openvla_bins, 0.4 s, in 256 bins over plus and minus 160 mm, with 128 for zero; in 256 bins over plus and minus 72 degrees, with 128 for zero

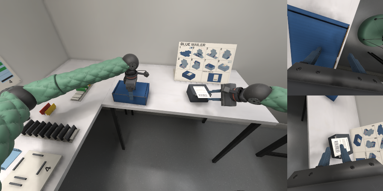R 382 0 677, -42 3 91, 0 -100 3, 30. L -67 -16 748, 0 73 68, -12 68 -73, 85. Base. Head -7 42. Camera 1385, 0 -73 -68

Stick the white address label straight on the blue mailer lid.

128 128 128 128 128 128 70 131 82 130 128 88 91 105 128 128 128 128 128
